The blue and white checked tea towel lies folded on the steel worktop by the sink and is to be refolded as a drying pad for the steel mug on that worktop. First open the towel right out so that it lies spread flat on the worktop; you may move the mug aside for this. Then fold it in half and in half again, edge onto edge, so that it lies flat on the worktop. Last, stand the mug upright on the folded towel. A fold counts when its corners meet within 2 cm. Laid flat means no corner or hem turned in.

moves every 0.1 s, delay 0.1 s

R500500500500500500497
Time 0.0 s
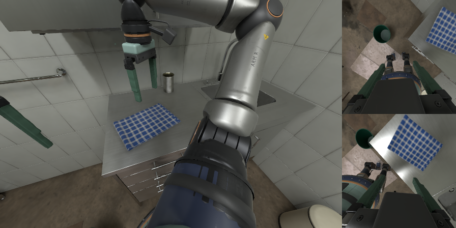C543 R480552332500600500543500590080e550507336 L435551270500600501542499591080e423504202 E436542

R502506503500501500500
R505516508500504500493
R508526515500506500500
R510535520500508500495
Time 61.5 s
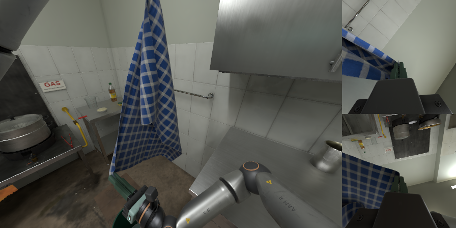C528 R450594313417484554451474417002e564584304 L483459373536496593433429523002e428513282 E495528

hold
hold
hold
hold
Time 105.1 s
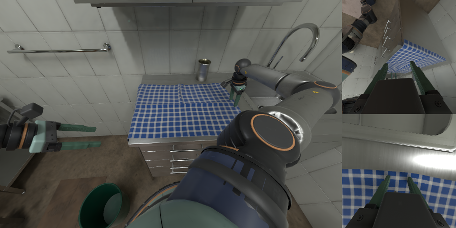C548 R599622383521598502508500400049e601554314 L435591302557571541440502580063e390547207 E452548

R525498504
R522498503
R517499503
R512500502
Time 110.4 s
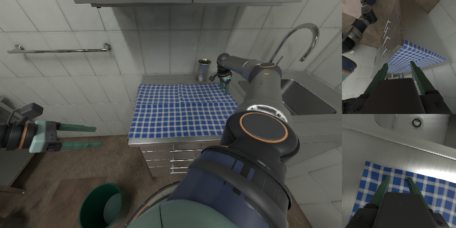C548 R593622413537592509524500403049e578552338 L435591302557571541440502580063e390547207 E452548

R500503500
hold
R504503500
R508503501
R514503502
R517503502
R519503502
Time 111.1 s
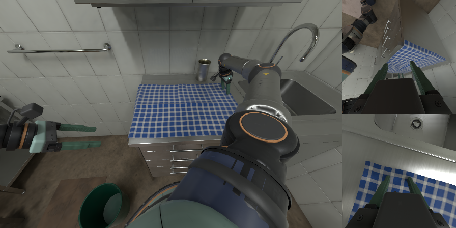C548 R596622413537592509524500403049e578552338 L435591302557571541440502580063e390547207 E452548

R519503502
R519503502
R519503502
R518503503
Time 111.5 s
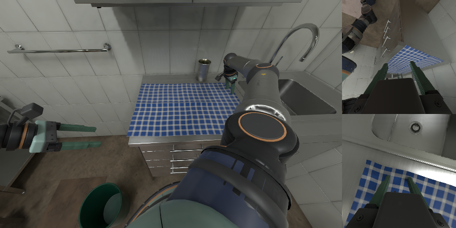C548 R604622414537593509524500403049e577553339 L435591302557571541440502580063e390547207 E452548

R518503503
R515503502
R511503501
R506503501
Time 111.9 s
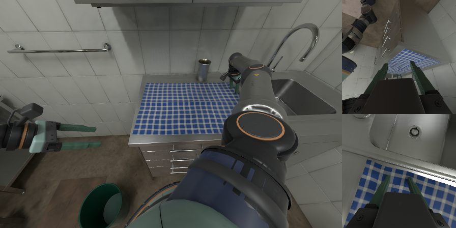C548 R611622415537593509524500403049e573554341 L435591302557571541440502580063e390547207 E452548

hold
hold
hold
R500485501
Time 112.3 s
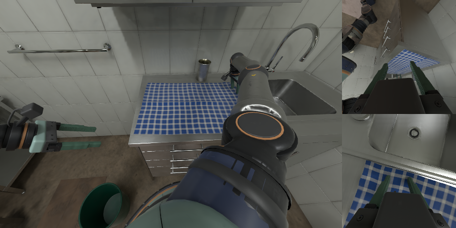C548 R612622415537592509524500403049e571555341 L435591302557571541440502580063e390547207 E452548

R495471500499499500500
R478473494497497501500
R460481490495493501500
R452489489493491502500
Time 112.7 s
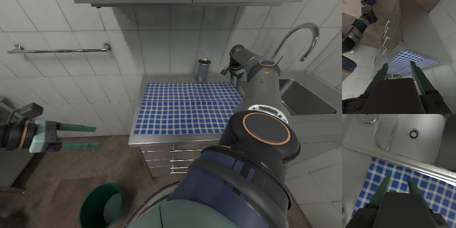C548 R605612413536593508527497404049e576551339 L435591302557571541440502580063e390547207 E452548

R450494488493491502500
R446496487493491503500
R448496486493491503500
R448496487492491503500
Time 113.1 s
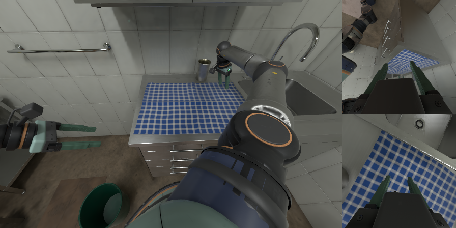C548 R583609408532595503541489409049e580550336 L435591302557571541440502580063e390547207 E452548

R448497488492491502500
R448497488493491502500
R448496487493491503500
R450497487493491503500
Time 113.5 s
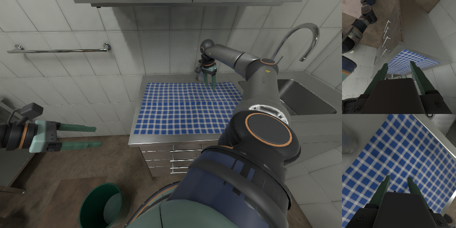C548 R560607402529596497554481418049e575550339 L435591302557571541440502580063e390547207 E452548

R447497487493490503500
R448498487493489503500e477496511 Le501500500
R449500487495488504500
R448501486497486505500
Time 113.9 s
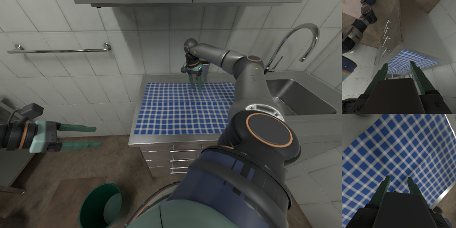C548 R537607396526596492567476430049e566549344 L435591302557571541440502580063e390547207 E452548

R448503484498484506500
R448504484499482507500
R449505485500482507497
R449505485500482507500
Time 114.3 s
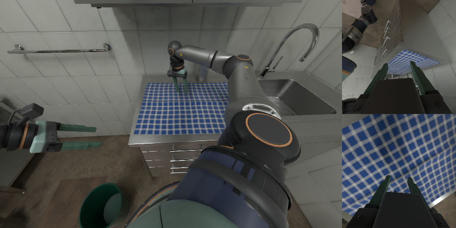C548 R514608389519598495584481450049e558549346 L435591302557571541440502580063e390547207 E452548

R449505484499483506500
R449505484499483506500
R449505485500483507500
R449505485500482507500e474499504
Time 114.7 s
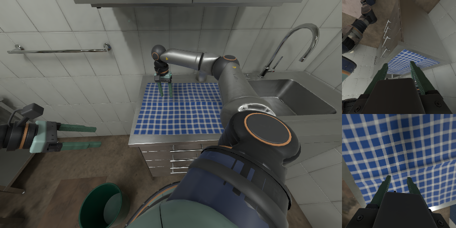C548 R491610382510599499596490474046e549551349 L435591302557571541440502580063e390547207 E452548

R452505485499483506497
R458509487499485505500
R468515490500489505500
R481520495500494503500
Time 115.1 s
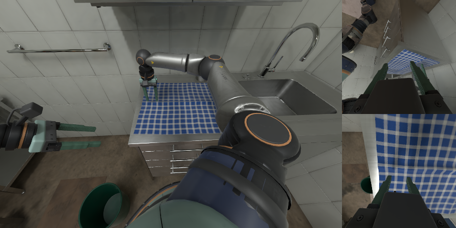C548 R471613376502600499600498498043e537551350 L435591302557571541440502580063e390547207 E452548

R494521499
R500515500
R501505500
hold
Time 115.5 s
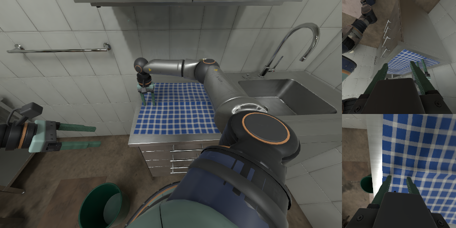C548 R468620375501600499600499501043e533554349 L435591302557571541440502580063e390547207 E452548

hold
R500500500
R500501500
R500503500
R500504500
R500504500
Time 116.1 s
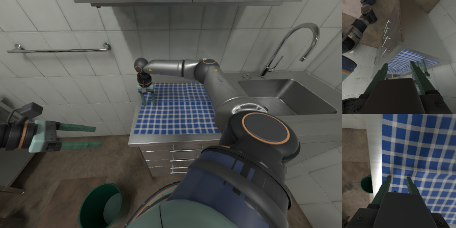C548 R468621375501600499600499501043e534554349 L435591302557571541440502580063e390547207 E452548

R500503500
R500503500
R500503500
R500504500
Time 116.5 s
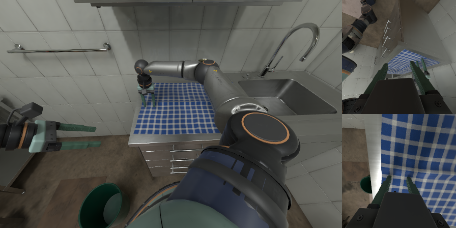C548 R468622375501600499600499501043e533555349 L435591302557571541440502580063e390547207 E452548

R500504500
R500500500
hold
hold
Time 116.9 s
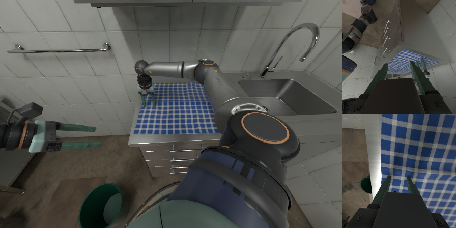C548 R468622375500600499600500501043e533555349 L434591302557571541440502580063e389547207 E452548

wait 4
R500502500
hold
R501503500
hold
R501504500
R501504498500499500500
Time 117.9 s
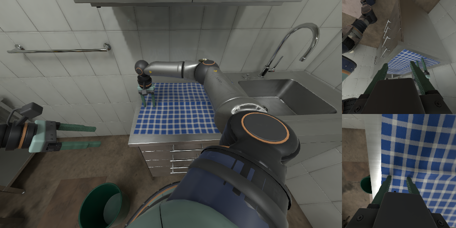C548 R468623375500600499600500501043e533555349 L434591302557571541440502580063e389547207 E452548

R501504493500498500500
R501504487500497499500
R502504482500496499500
R502504478499496499500
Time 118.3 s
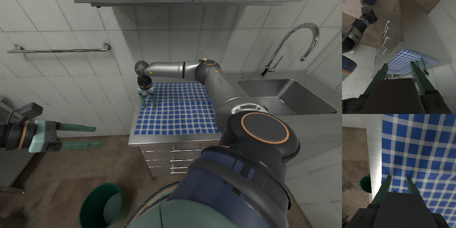C548 R468623373500600500600500504043e535555349 L434591302557571541440502580063e389547207 E452548

R502504477499496499500
R502504476499495500500
R503504476499494500500
R503504477499495499500
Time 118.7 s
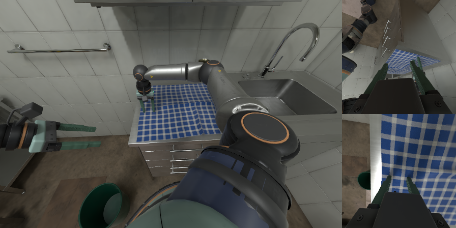C548 R468623363500600500599500510043e538555349 L435591302557571541440502580063e390547207 E452548

R502504477499495499500
R502504476499495499500
R502504476499495499500
R503504476500495500500
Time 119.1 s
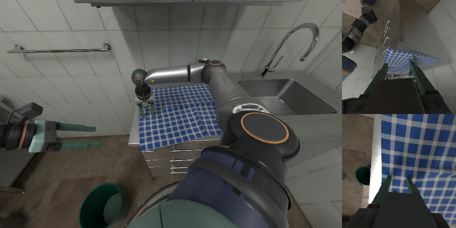C548 R469623354500600500598500518043e540555349 L435591302557571541440502580063e389547207 E452548

R503504476500495500500
R503504476499495499500
R502504476499495499500
R502504476499495499500
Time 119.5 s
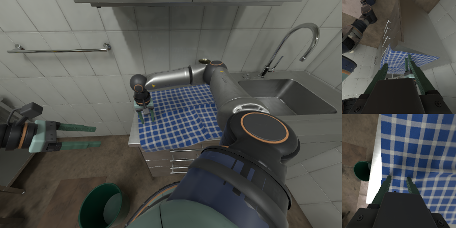C548 R469623344500600500597500525043e540556349 L434591302557571541440502580063e389547207 E452548

R502504476499495499500
R502504476499495499500
R502504476499495499500
R503504478499495500500
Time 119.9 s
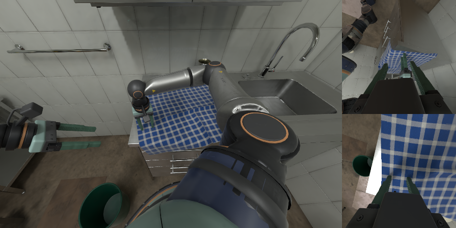C548 R470623334500600500595500532043e539556349 L435591302557571541440502580063e389547207 E452548

R503504483500496500500
R502504488
R501503494499499499500
hold
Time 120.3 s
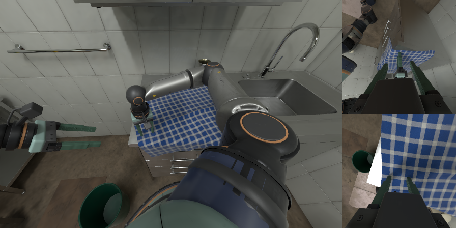C548 R471623327500600501593500537043e538556349 L434591302557571541440502580063e389547207 E452548

hold
hold
hold
hold
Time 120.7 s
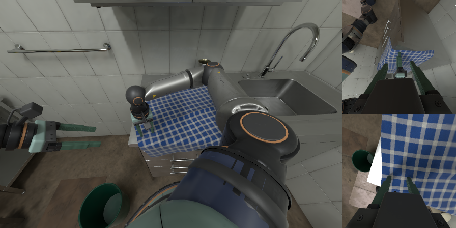C548 R471623327500600500593500537043e538556349 L435591302557571541440502580063e389547207 E452548

hold
hold
R501488500 L500500501
R505475502500501499504 L501499502
R518474511501506499500 L504500504499501501500
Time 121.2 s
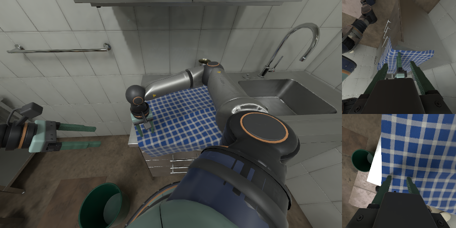C548 R471621326500600500593500537043e538556349 L435591302557571541440502580063e390547207 E452548

R533484519501512499504 L506503506499502503500
R542493524500515499500 L506504506499502503500
R544498525500515498503 L505504506498502503500
R543500525501515498500 L504504506498502503500
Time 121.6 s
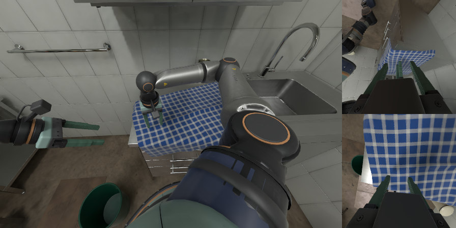C548 R483613334501600500597499522050e552552348 L437592304556573539442501581063e391546211 E452548

R544500526501515498503 L505505506499502504500
R545500526501515498500 L506505507499502504500
R544500525501515497503 L506505507499503503500
R544500526501515497500 L506505507499503503500
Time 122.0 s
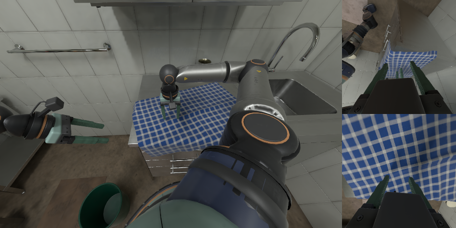C548 R503613345504600501600496500056e572551341 L439594307553577535444500583063e393545216 E452548

R543500526501515498503 L507506507498502503500
R544500525501515498500 L507506508498502503500
R545500525501516498500 L508507509499502503500
R545500524502516498500 L508508510499502503500
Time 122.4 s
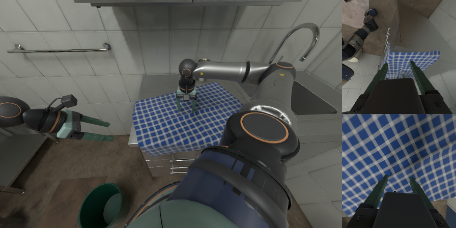C548 R523613357507600500597493476062e585549332 L442596311551580531448500585063e396545223 E452548

R545501523502515498500e519499481 L509508510498502503500
R546501523503515499500e518501481 L509508510498502503500
R546500521503515499503e515499482 L509508510499503503500
R547499520503515499500e513497483 L510509511499503503500
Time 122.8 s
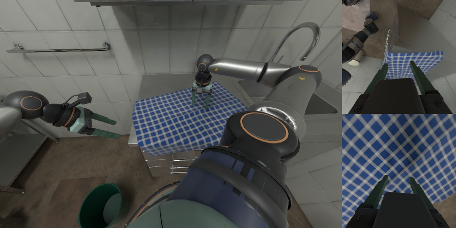C548 R543612367510600501588492454062e594548323 L445599315548583527450500587063e400544230 E452548

R547500520503515498500e511498485 L511510512499502503500
R548501520504515498500e509500487 L511510512498502503500
R548500520504516499500e508500488 L511510512498502503500
R547500520503516499500e505500492 L512510512499503503500
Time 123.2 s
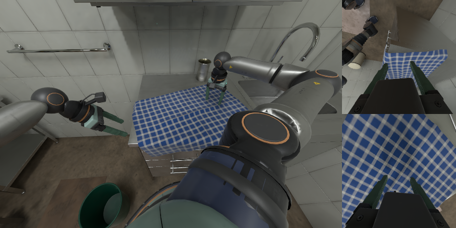C548 R564612376512599503575493434065e599548317 L450603320545586524454500589063e406546237 E452548

R546500520503515499500e502500497 L512510513499503503500
R547500520504515498500e501499498 L511511513498502503500
R547500520504515498500e499500502 L512511512498502504500
R543500518503514499500e497501505 L511510511499502503500
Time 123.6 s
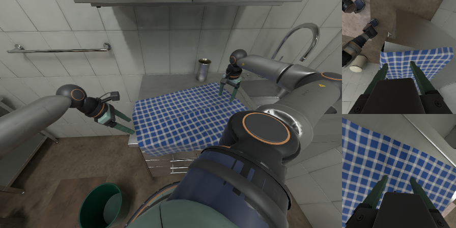C548 R585613385514599505557496418065e600548315 L455608326542589519458500591063e414547245 E452548

R536500516503512499500e496501507 L509508510499502502500
R525500511502508499500e496501507 L506505507
R516500507501505499500 L504503505500501501500
R507499503
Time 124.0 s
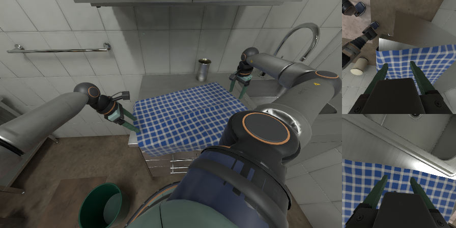C548 R601613391516599506541499409065e598548317 L459612330540590516460501592063e421549251 E452548

hold
hold
L500500500
R500502499 L500501500
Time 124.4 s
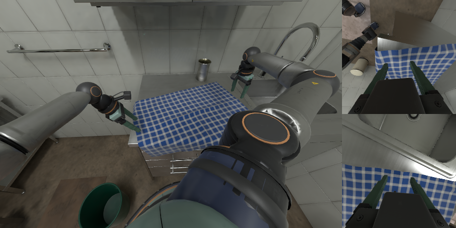C548 R603612392517598506540499408065e598548318 L459612331539591516461500592063e422549251 E452548

R502508497501501500500 L499507500
R503513494501502501500 L498514500
R504515492500503501500 L499516500500501501500
R504514492 L499514500
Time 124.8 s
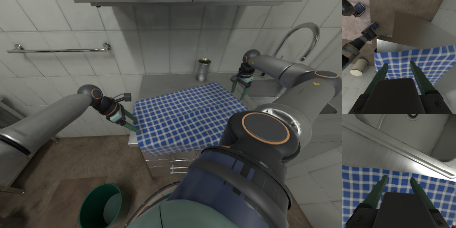C548 R603615391516598507538500408065e599548316 L459615331539591516461500592063e422551251 E452548

R502508496500501500500 L499508500
R500503499 L499503500
hold
R500500500
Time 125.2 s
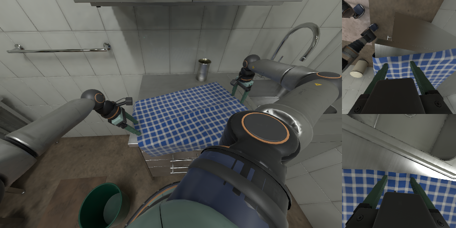C548 R604619389516598506536500407065e600548315 L459619331538591516462500592063e423553252 E452548

hold
L500501500
L500503500
L500504500
L500503500
L501503500
